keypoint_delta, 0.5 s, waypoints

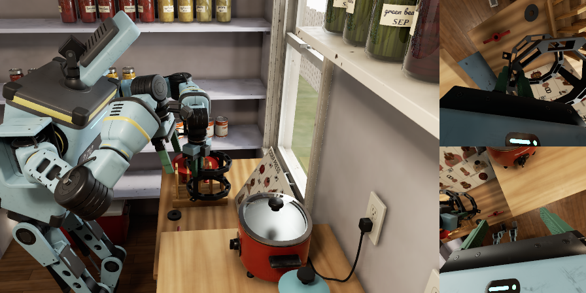R -125 514 923, 26 97 -2, -7 0 -100, 110. L -75 708 1172, -2 100 -2, 55 3 83, 19. Base. Camera 1004, 0 46 89, 100 -1 0

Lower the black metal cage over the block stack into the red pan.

R498500501503501498503499498 L492429580492500496514501506 B500500500
